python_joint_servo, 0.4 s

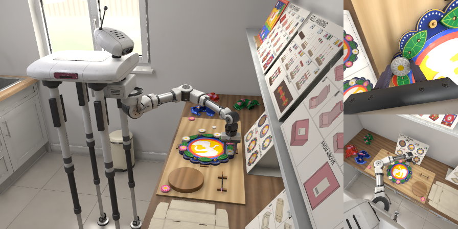R joints -45 94 100 86 -95 -80 47, 816 27 46, 1 0 -100, -100 -5 -1, 48. Torso joints 646. Base. Camera 774 -1497 1005, -18 89 -43, 98 19 -2
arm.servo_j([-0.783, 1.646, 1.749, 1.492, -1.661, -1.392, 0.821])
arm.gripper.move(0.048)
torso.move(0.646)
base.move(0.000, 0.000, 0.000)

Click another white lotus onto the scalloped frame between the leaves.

arm.servo_j([-0.782, 1.646, 1.749, 1.491, -1.661, -1.394, 0.822])
arm.gripper.move(0.039)
